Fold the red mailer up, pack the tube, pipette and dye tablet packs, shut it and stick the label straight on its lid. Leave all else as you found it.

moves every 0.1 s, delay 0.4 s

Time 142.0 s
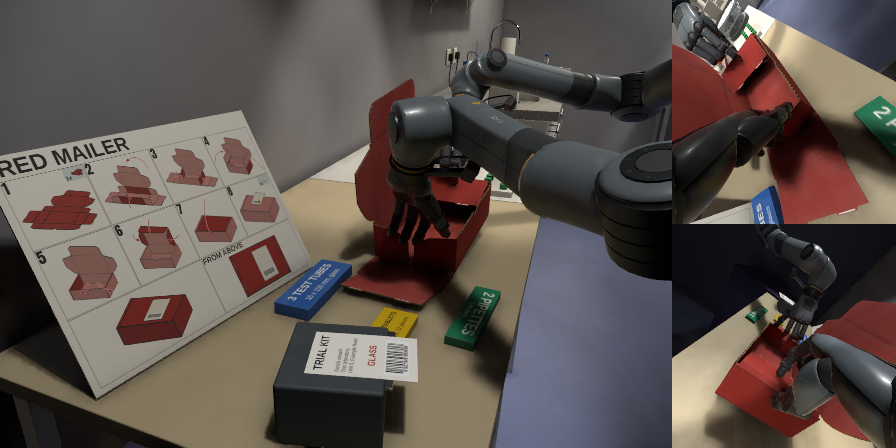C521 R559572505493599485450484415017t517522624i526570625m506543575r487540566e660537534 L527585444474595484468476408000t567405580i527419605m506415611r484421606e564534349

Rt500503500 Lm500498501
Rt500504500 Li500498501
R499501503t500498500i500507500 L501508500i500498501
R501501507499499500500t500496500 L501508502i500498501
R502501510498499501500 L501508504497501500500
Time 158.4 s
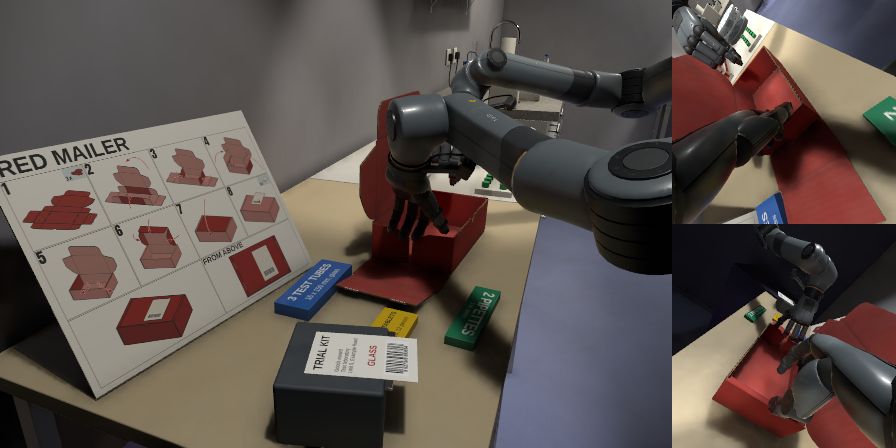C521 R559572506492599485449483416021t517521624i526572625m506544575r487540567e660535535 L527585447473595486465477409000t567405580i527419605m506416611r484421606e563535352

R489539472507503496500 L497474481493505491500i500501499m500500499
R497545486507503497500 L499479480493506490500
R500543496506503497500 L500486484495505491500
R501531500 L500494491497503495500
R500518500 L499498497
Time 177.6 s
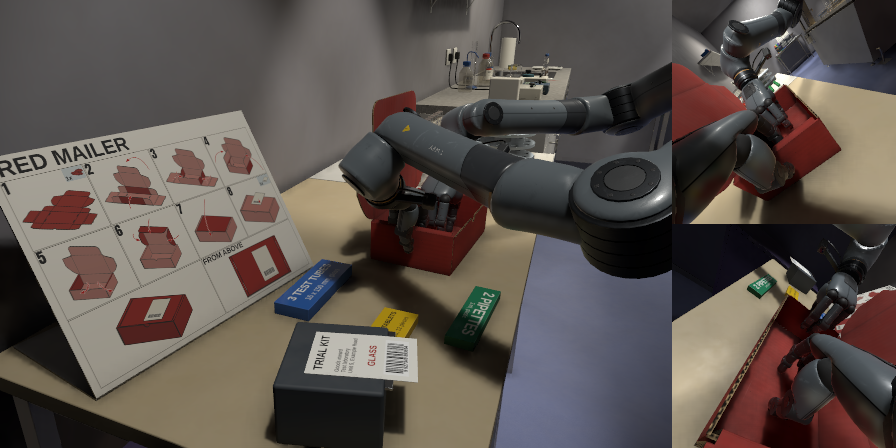C521 R552596490500600499442499419023t517520623i526574625m506544575r487540567e650543527 L533589459513596523452527416005t517465622i524443623m506443622r486456558e565541361

Rt501502500 L501507506482500508500
L502507507481500508500
Rt501502501i500498500 L502508506481500509500
L502509506482500509500
L501509505483500508500
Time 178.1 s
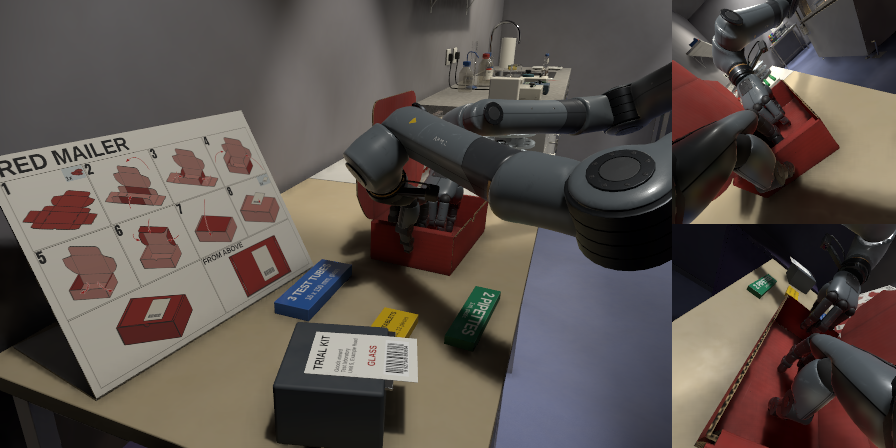C521 R552596490500600499442499419023t517520623i526573625m506544575r487540567e650543527 L532589459503600505451506413003t517464622i524444622m506444622r486457556e562536364

Rt501501500 L500509504489500505500t504472488i499509497m500506497e497493513
Rt501500500 L500509502498500500500e499498501
Ri500498500 L498508500509500494500
L497508499517500490500
Rt500499500 L497508499517500490500
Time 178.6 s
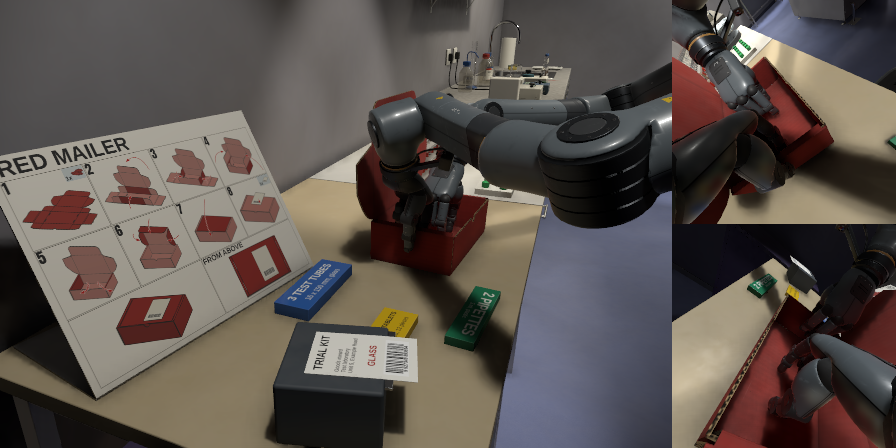C521 R552596490500600500442500419022t517520624i526574625m506544575r487540567e650543527 L533590460486596475453471417004t517466622i524446621m506445620r486457556e559531373

L498508500513500492500
Rt500499500 L498509501
Rt500499500i500499500 L499509502502500498500
hold
hold
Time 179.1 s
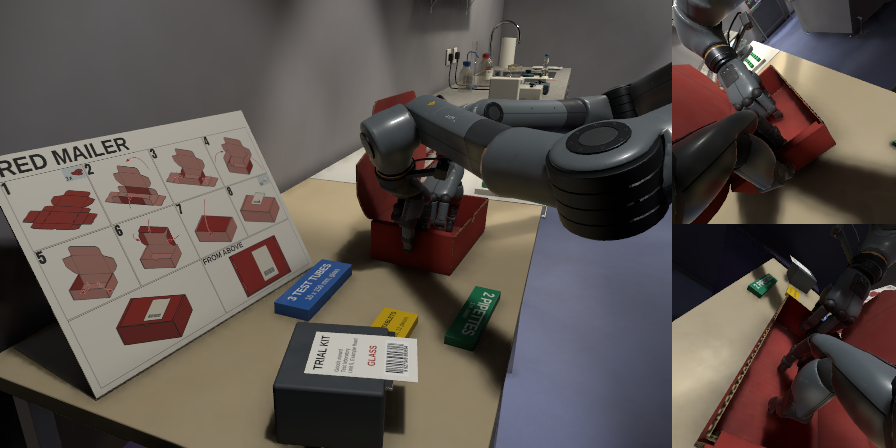C521 R552596490500600500442500419023t517520624i526573625m506544575r487540567e650543527 L533590460498600495451495413003t517465622i524445622m506445621r486457556e561535365

Rt500498500i500499500 L499510502503500497500
Ri500500501 L498511501506500495500
Rt500498501 L498513500508500494500
L497514500508499494500
Ri500501500 L497515500508499494500
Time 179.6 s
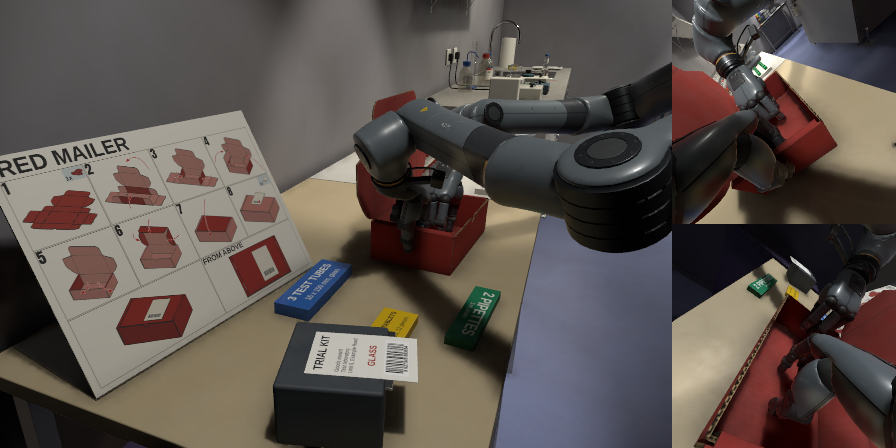C521 R552596490500600500442500419023t517519623i526573625m506544575r487540567e650543527 L533590459500600499451499413003t517464622i524445622m506444621r486457557e562536364

L496516499508499494500t504472487
Rt500496500 L497517500505498494500m500507497
hold
L497517500r500501499
Rt500495501
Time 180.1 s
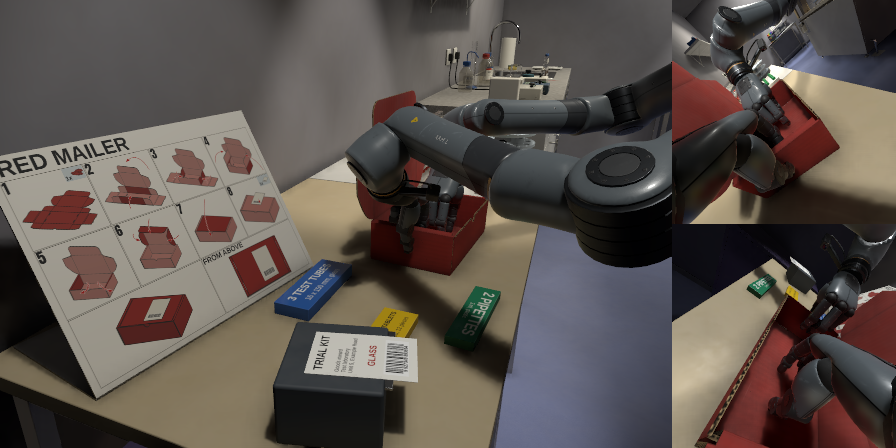C521 R552596490500600500442499419022t517520624i526574625m506544575r487540567e650543527 L533590459506599514451515414004t517465622i524445623m506444621r486456558e564539361

Lt503475489i499509496m500506497
Lt502482493i500505498m500502498
Rt500494501 L497518501t502486496i500503499m500500499
Lt501489497i500502500m500499500
Rt501493500 L497519501499499496500t501491498i500501500m500499501
L498519501t501493498i500501500m500498501
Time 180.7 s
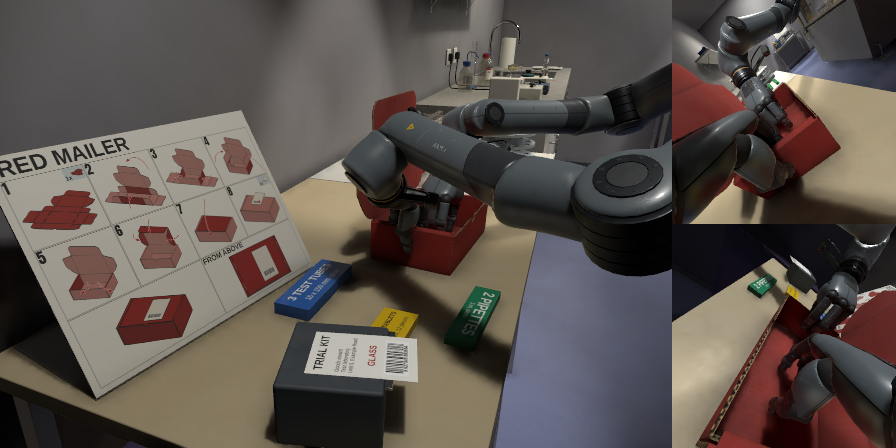C521 R552596490500600500442500419022t516520624i526574625m506544575r487540567e650543527 L532589459507598517451519415004t517465622i524444623m506444622r486455558e564539361

Lt501493499i500499500
Ri500501500 Lt501493499m500498501
Lt501494499r500501499
hold
Li500501500m500499500
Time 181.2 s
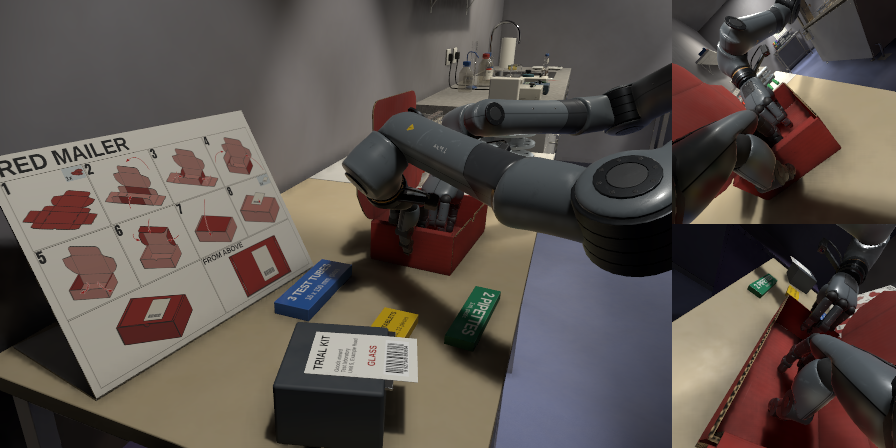C521 R552596490500600500442500419024t517518623i526573625m506544575r487540567e650543527 L533590460507598518451519415008t517467623i524443624m506441623r486456558e564540361

Lr500501500
Ri500501501 Lt500493498
Rt501495501
hold
hold
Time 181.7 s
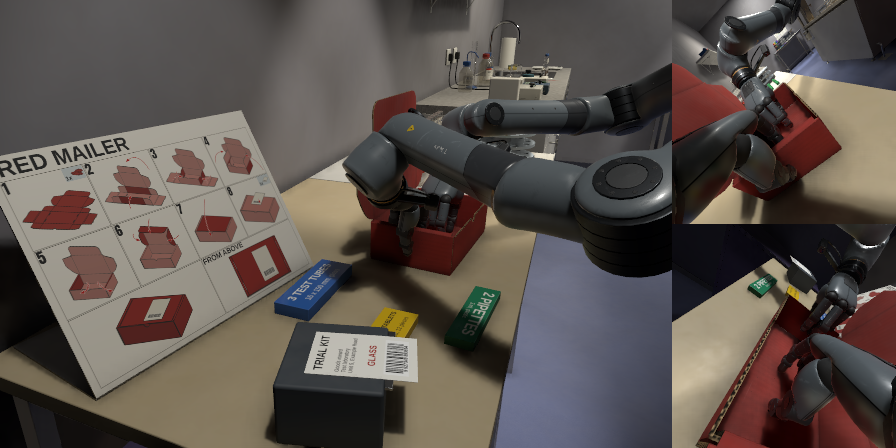C521 R552596490500600500442500419024t517518623i526574625m506544575r487540567e650543527 L533590460507598518451519415012t517469624i525441624m506440623r486456557e564540361

Lr500502501
Lt501489498i500503499m500501500
L497517499497499497500t502479493i499508497m500506497r500502502
Rt500495501 L497517499495499498500t504469487i499513495m500511495
L497517500494499498500t504468486i499513494m500510495r500501500
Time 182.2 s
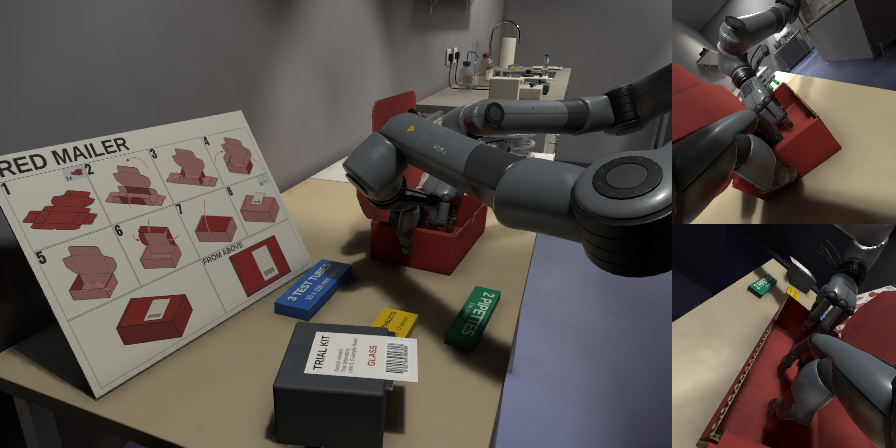C521 R552596490500600500442500419024t517518623i526574625m506544575r487540567e650543527 L533590460507598518451519415012t517469623i525441624m506439623r486456557e564540361

L498516501493499499500t504468486i499514494m500511495
Ri500502500 L498514501490499500500
L498511501487499502500
L499509502486499503500r500500501
Rt500496501 L499508502489499502500
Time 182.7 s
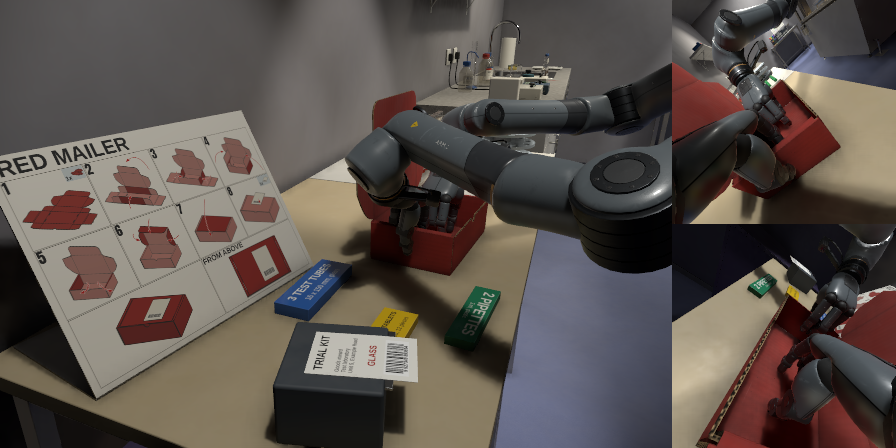C521 R552596490500600500442500419024t517518624i526574625m506544575r487540567e650543527 L533590460504599513451513414008t517467623i524443623m506442622r486457556e564539362

L498508501498499498500
L498510499506500494500
L497513499511500492500i499510496m500507497
Rt500495500 L497515499510499492500e506510495
L497516499506499493500i499510496e504506497
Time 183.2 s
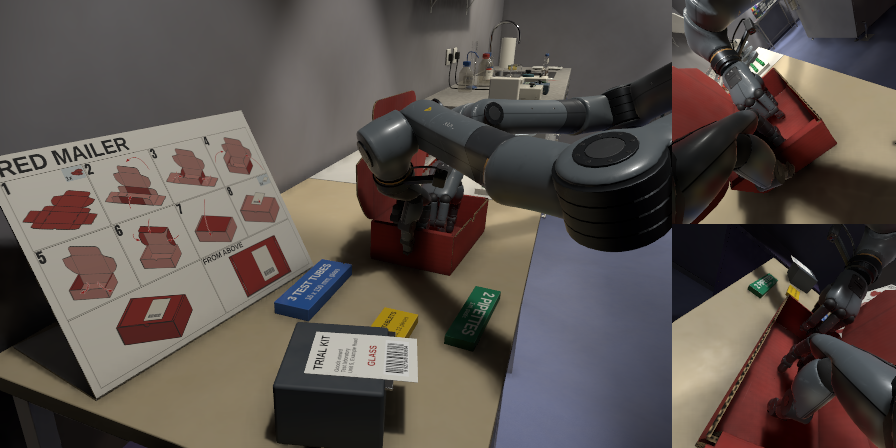C521 R552596490501600500442501419024t517519624i526574625m506544575r487540567e650543527 L532590460497600497452496413003t516465623i524445623m506445621r486457555e562535365

L497516499
Ri500502501
hold
Rt499495500
Lt504472488i499508496m500505497
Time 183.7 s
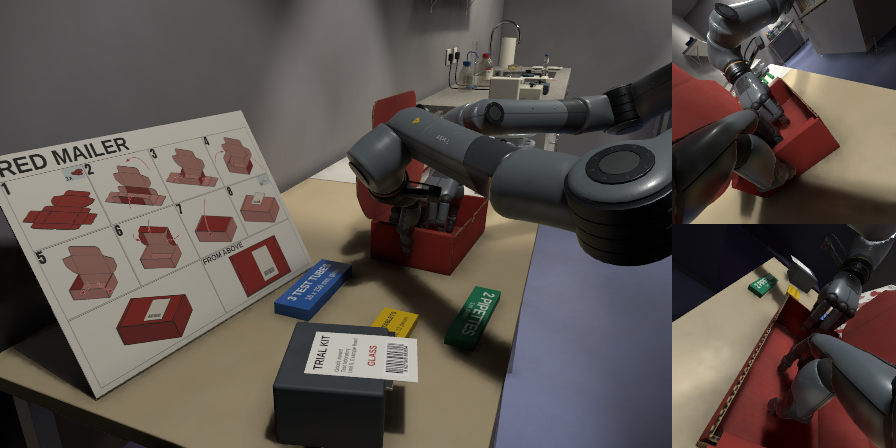C521 R552596490500600500442500419024t517518624i526574625m506544575r487540567e650543527 L533590460504599511450512414004t516466623i524446623m506446621r486456558e563537362

L497517499501498495500t503479492i500505498m500502499
L497517499503498494500t502483494i500502499m500499500
L497518499504498493500t502487496i500501500m500498501
L497518498504498493500t501489497i500499500m500497501
Lt501490497
Ri500502500 L497519498t501491498i500499500m500497501
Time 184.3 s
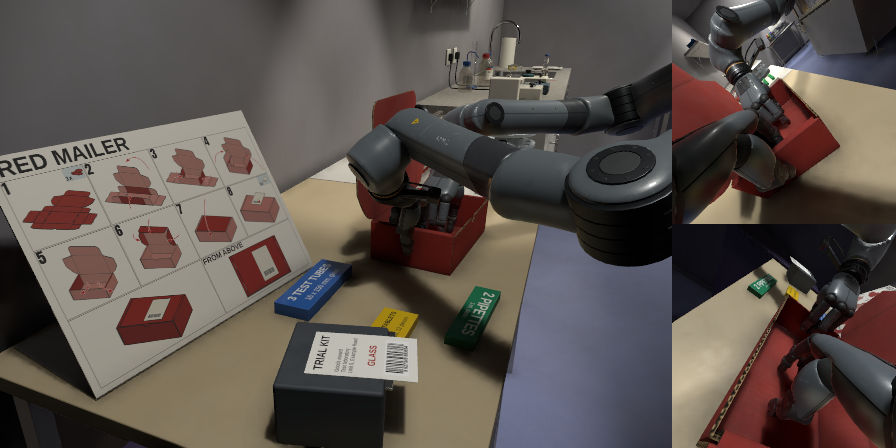C521 R552596490500600499442499419024t517518623i526574625m506544575r487540567e650543527 L533590460505599513450514414005t517467623i524446623m506445622r486455558e563538362

Lt501492498i500499501
R500513502
Lt501492498i500499500r500502499
Lt501493499i500499500m500499501r500502500
Rt500496501
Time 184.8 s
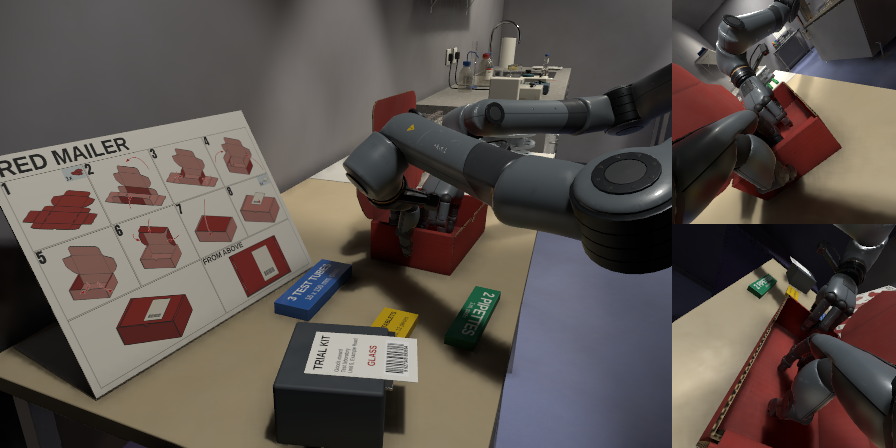C521 R552596490500600500442500419024t517519623i526574625m506544575r487540567e650543527 L533590460507598518451519415010t517469623i524444623m506441623r486455558e564539361

Lr500502501
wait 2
Lr500502501
hold
Lt501487496i500502499m500502498r500502502
L497518498496499496500t502477492i499507497m500507496
R500513503 L497518499494499497500t504466485i499513495m500512494r500502501
L498518500494499498500r500502500
Ri500502501 L498517500493499499500t504467486r500501499
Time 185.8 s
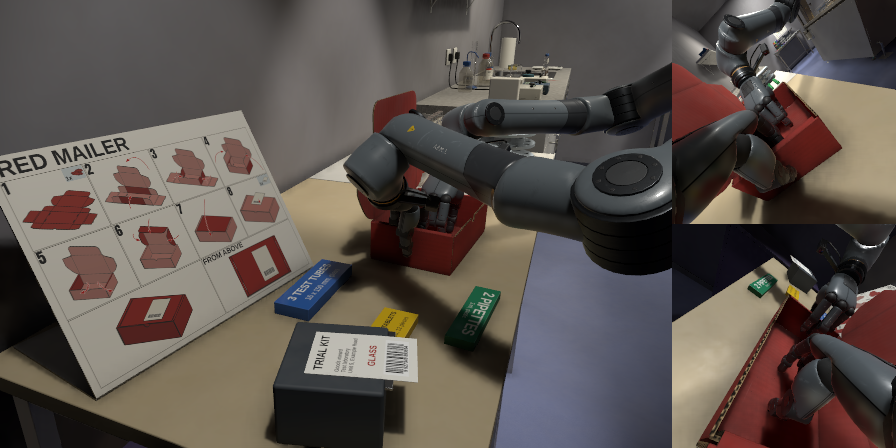C521 R552596490500600500442500419024t517519624i526574625m506544575r487540567e650543527 L533590460507598518451519415012t517470624i524443624m506440624r486456558e564539361

L498514500490499500500
L499512501487499501500r500501499
Rt499496500 L499509502486499503500
L499508501490499502500
L498510500500499497500
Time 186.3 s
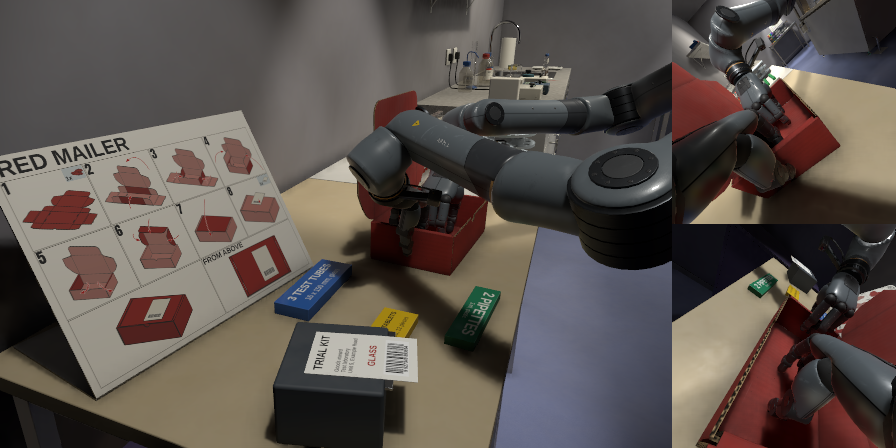C521 R552596490500600500442500419024t517518624i526574625m506544575r487540567e650543527 L532590460502599510451510414004t516466623i524446623m506446621r486456557e563537362

Rt499497500 L497512499508499493500
L497514498511500492500
Ri500503500 L497516498509500492500
L497517498505499494500
hold
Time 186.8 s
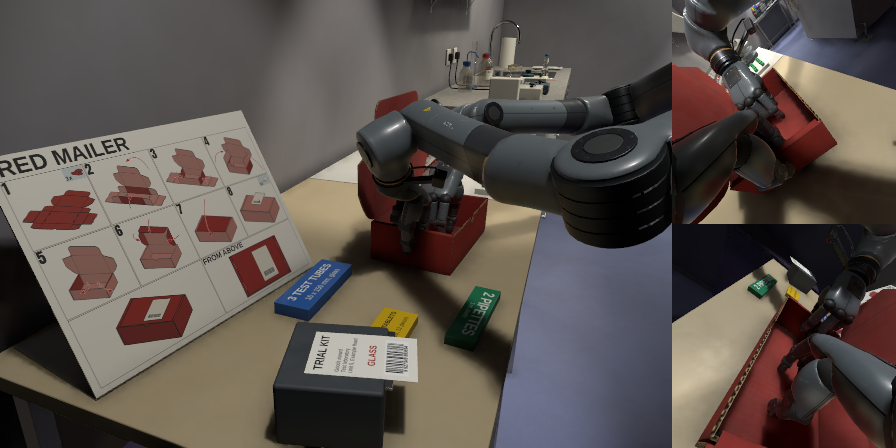C521 R552596490500600499442500419024t517518624i526574625m506544575r487540567e650543527 L532591460499600500451500413004t516466623i524446623m506445620r486457556e562536364

Lt505468485
hold
L497517499500498495500t504473488i499508496m500504498r500501499
R500513502 L497518498502498494500t503479492i500504498m500501500
L497518498504498494500t502484495i500502499m500499501
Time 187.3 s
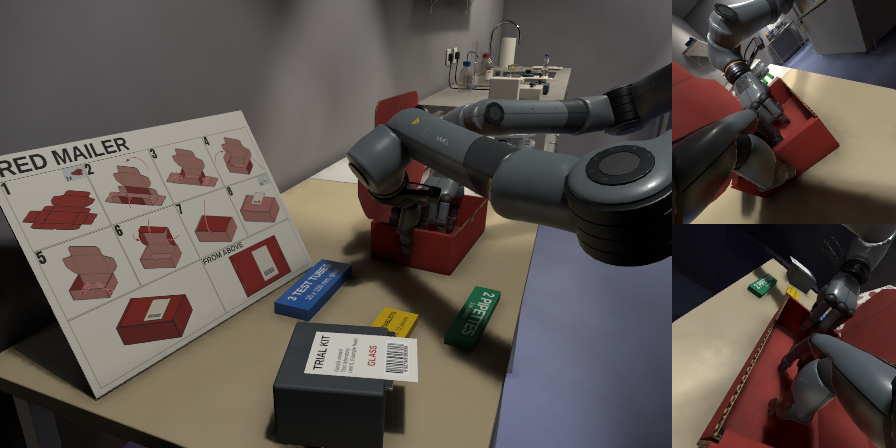C521 R552596490500600500442500419024t517519623i526575625m506544575r487540567e650543527 L533590460504599511450511414004t516467623i524446623m506446621r486456558e563538362

L497518498504498493500t502487496i500500501m500498501
L497519498503498493500t501488497i500499500m500497501
Ri500501501 Lt501490497i500499500m500497501
Lt501490498r500501499
Lt501491498i500499501m500498501
Li500499501r500502499
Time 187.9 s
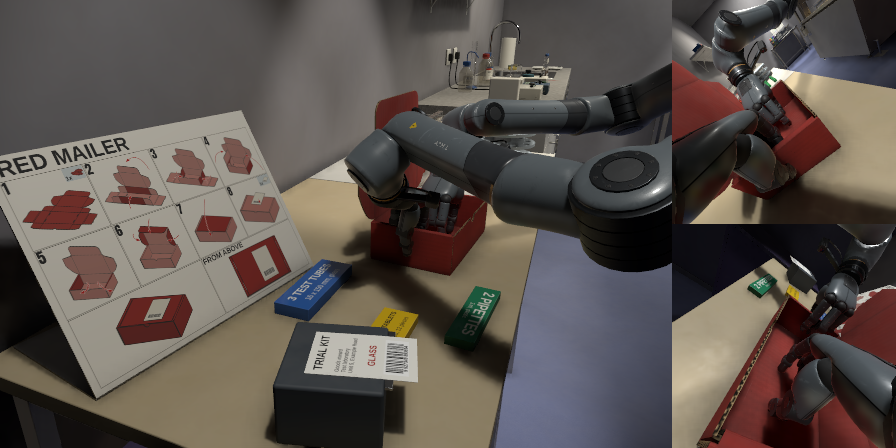C521 R552596490500600500442500419024t517519623i526575625m506544575r487540567e650543527 L533590460507598517451518415007t517469623i524446623m506444622r486455558e564539362

Lt501491498
Li500499500
L496519497t501492498r500503500
hold
Lm500499500
Rt499496501
Lr500502501
hold
Lt501486496i500502499m500503499r500503501
L497519497496499497500t503476492i499508497m500507497
Ri500502500 L497519498494499497500t504465486i499513495m500512495r500502500
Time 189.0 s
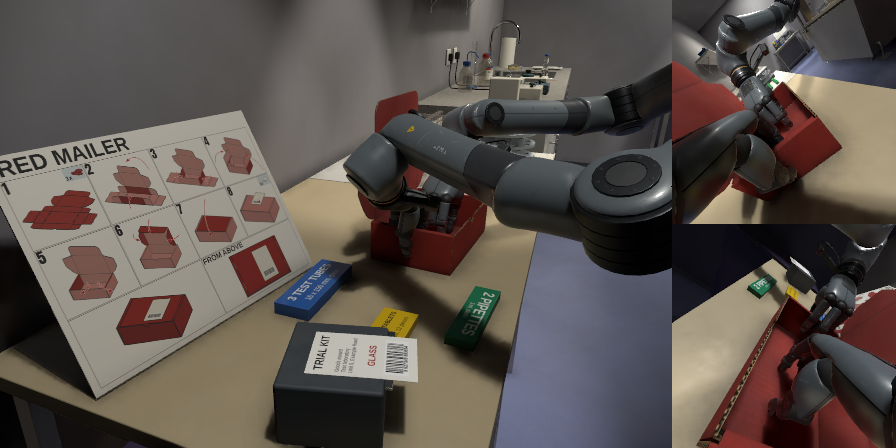C521 R552596490500600500442500419024t517519624i526574625m506544575r487540567e650543527 L533590460507598518451519415012t517470624i524443624m506440623r486456558e564540361

L497518499494498497500t504466485
Rt500496500 L498517499493498498500r500501499
L498515500490498500500
L499512501488499501500
L499509501487499502500i499510495r500501499
Rt500497501 L499508501490499501500
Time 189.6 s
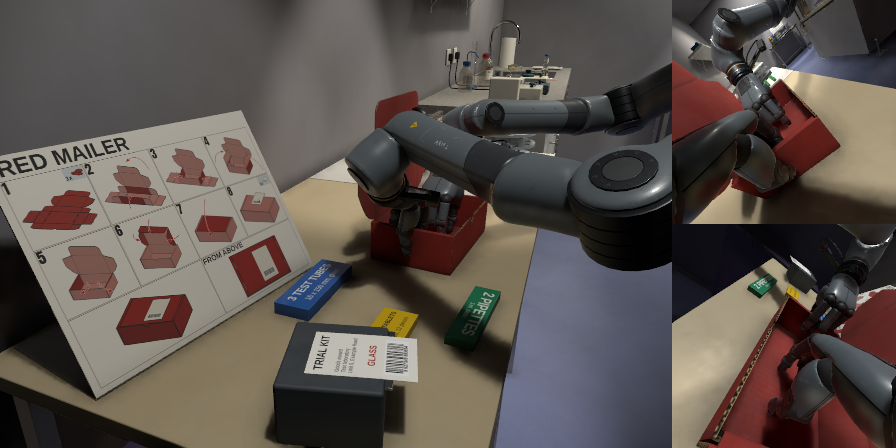C521 R552596490500600500442500419024t517518624i526574625m506544575r487540567e650543527 L533591460504599513451513414004t516467623i524447623m506446621r486456558e563538362

Rt500498501 L498510500500499497500
L497512498508500494500e504507493
L497515497511500492500e506510492
L497517497509499492500
L497517498505498494500
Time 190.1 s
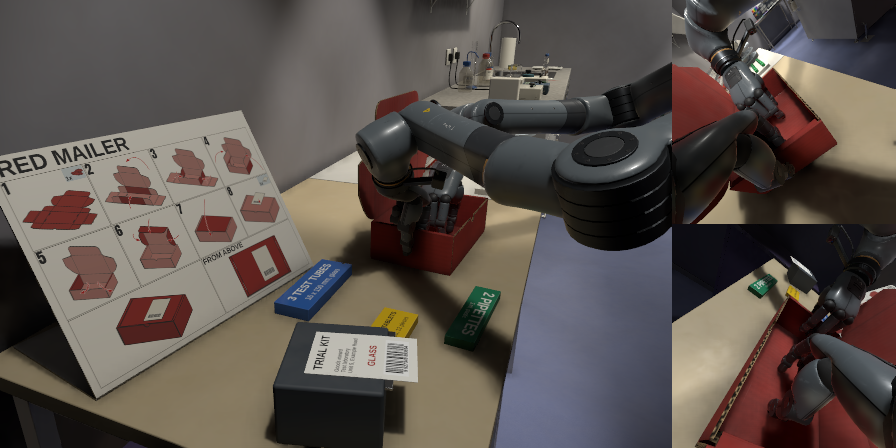C521 R552596490501600500442500418025t517518624i526574625m506544575r487540567e650543527 L532591460497600496451495413003t516466623i524446622m506446621r486457556e562535365

Rt500497500
hold
hold
L497518498502499494500t504470487i499508496m500505497
L497518498503499493500t503477492i500505499m500502499r500501499
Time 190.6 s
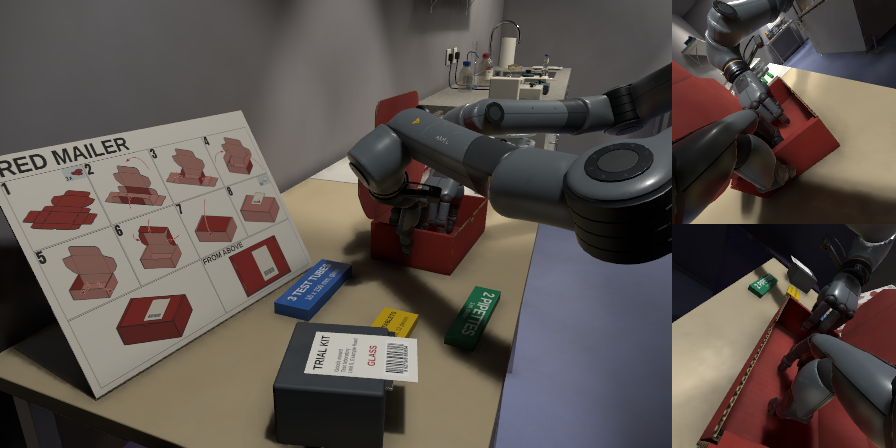C521 R552596490500600500442500419024t517519624i526575625m506544575r487540567e650543527 L533591460503599511450511414004t516467623i524447622m506447621r486455558e563537362

L497519498504498493500t502481494i500502499m500499500
L497519498504498493500t502485496i500501500m500498501
Lt502487496i500499500m500497501
L497519498t501488497m500497501r500501499
Rt500497500 Lt501490497i500499500
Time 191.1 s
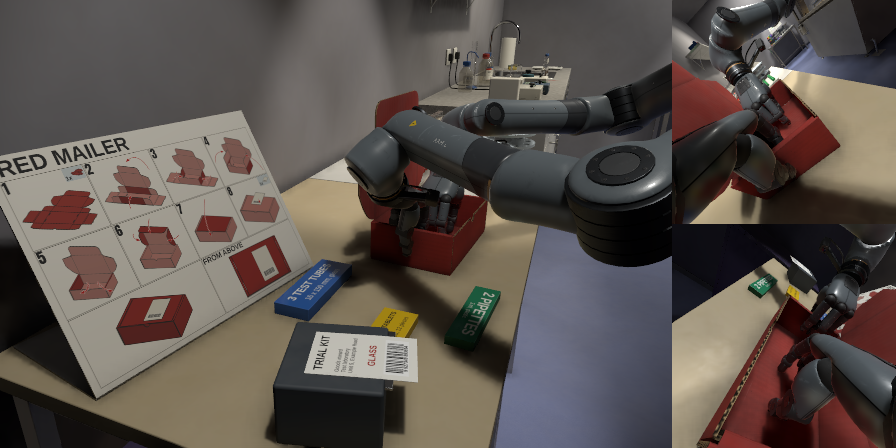C521 R552596490500600500442500419024t517519624i526575625m506544575r487540567e650543527 L533591460506599515450516415005t516468623i524447623m506446621r486455558e563538362

Ri500501501 Lt501491498m500498501
Li500499501r500502499
L497519498499498495500i500499501
Lt501492498m500499500
Li500499500r500502500
Lr500503500
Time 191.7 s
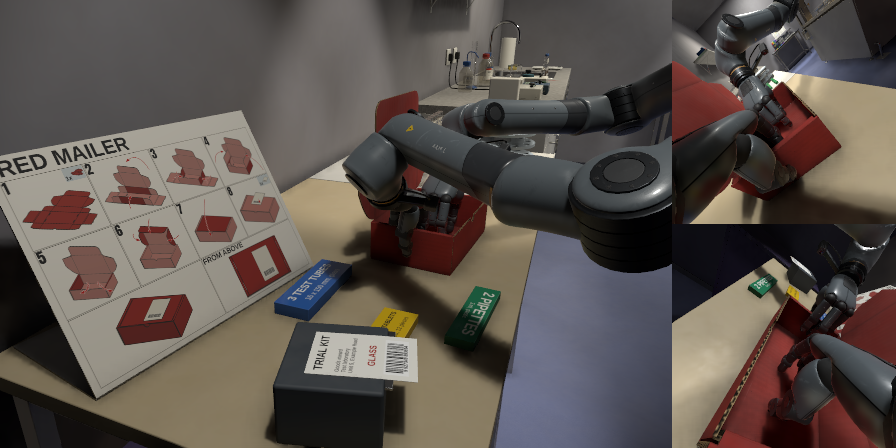C521 R552596490500600500442500419024t517518623i526574625m506544575r487540567e650543527 L533591460507598518450519415009t517469624i524445623m506442623r486455558e564539362

hold
Ri500502500
Lr500502501
Rt500498501 Lt501488497i500502499m500501500
L497519497497498497500t502478493i499507498m500506498
L497519497495498498500t504467487i499512495m500511495
Ri500501500 L498519499494499497500t504466485i499511495m500511495r500502500
Rt501498500 L498518499493499498500t504466485i499511495
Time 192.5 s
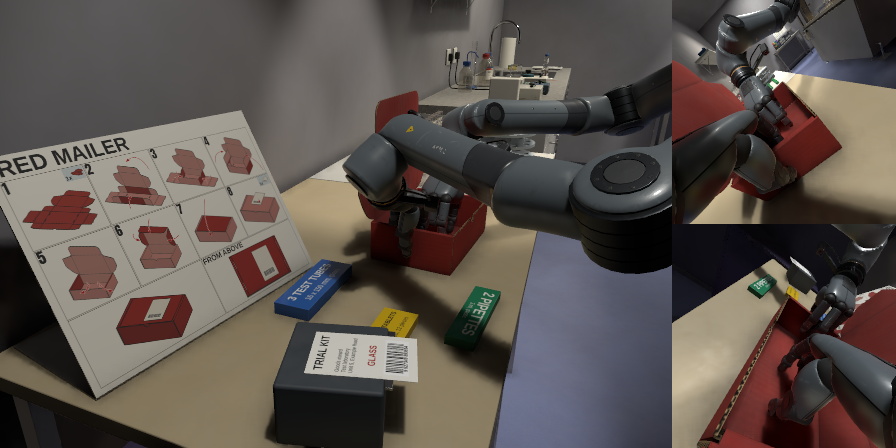C521 R552596490500600499442499419024t517518623i526574625m506544575r487540567e650543527 L533591460507598518451519415011t517470624i524444624m506441623r486456558e564539361

L499516500491499499500r500501499
L499513501488499501500
L499510501486499502500r500501499
Ri500501501 L499508501489499502500
L499510500498499498500
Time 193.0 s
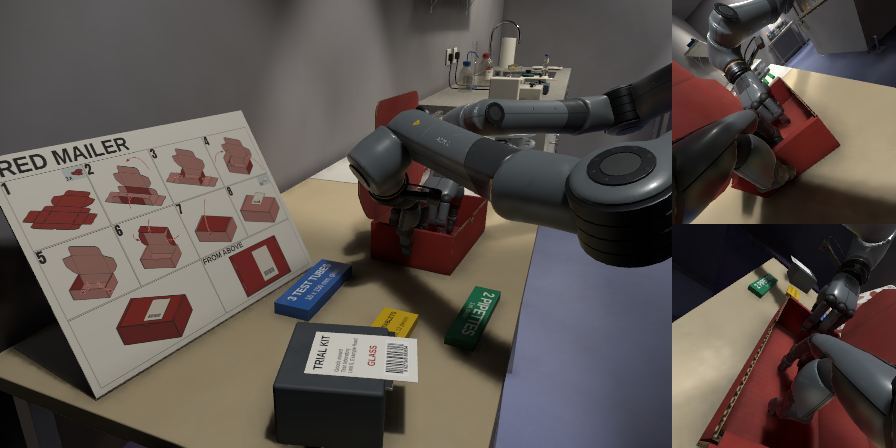C521 R552596490500600500442500419024t517518624i526574625m506544575r487540567e650543527 L532591460502600509450509414004t516467623i524447623m506446621r486456557e563537362

L498512498506499494500
L497515497510500492500
L497517497510500492500
L497518497507499494500
L497518498502498495500
